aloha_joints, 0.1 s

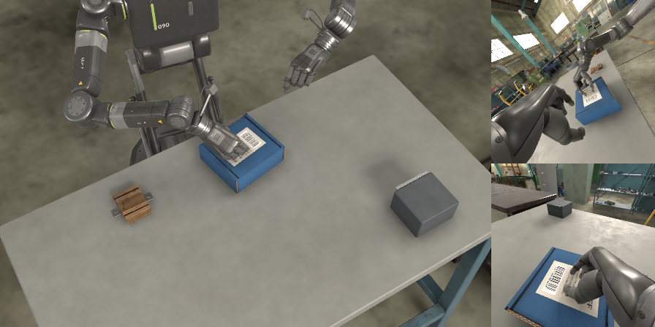R joints 67 24 -64 93 67 -56 49, 510 65 81, -22 52 -83, 91 41 1, 13, tips 16 27 125, 15 66 125, 7 43 74, -10 40 66, -22 39 60. L joints 75 78 -62 109 127 -53 -40, 435 254 185, 15 -35 -93, -45 81 -38, 32, tips 15 -14 124, 15 -79 125, 6 -43 74, -10 -41 66, -22 -39 59. Torso joints 289. Base. Camera 1638 -290 1634, -55 18 -81, 33 94 -1
[1.311, 1.368, -1.089, 1.898, 2.210, -0.924, -0.703, 0.33, 0.015, -0.014, 0.124, 0.015, -0.079, 0.125, 0.006, -0.043, 0.074, -0.010, -0.041, 0.066, -0.022, -0.039, 0.059, 1.175, 0.418, -1.123, 1.629, 1.161, -0.973, 0.854, 0.13, 0.016, 0.027, 0.125, 0.015, 0.066, 0.125, 0.007, 0.043, 0.074, -0.010, 0.040, 0.066, -0.022, 0.039, 0.060, 0.289, 0.000, 0.000, 0.000]

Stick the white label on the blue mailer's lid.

[1.312, 1.367, -1.089, 1.896, 2.210, -0.925, -0.703, 0.33, 0.015, -0.014, 0.124, 0.015, -0.079, 0.125, 0.006, -0.043, 0.074, -0.010, -0.041, 0.066, -0.021, -0.040, 0.059, 1.170, 0.463, -1.102, 1.596, 1.216, -0.973, 0.782, 0.14, 0.015, 0.027, 0.125, 0.014, 0.068, 0.125, 0.007, 0.043, 0.074, -0.010, 0.040, 0.066, -0.021, 0.039, 0.060, 0.289, 0.000, 0.000, 0.000]
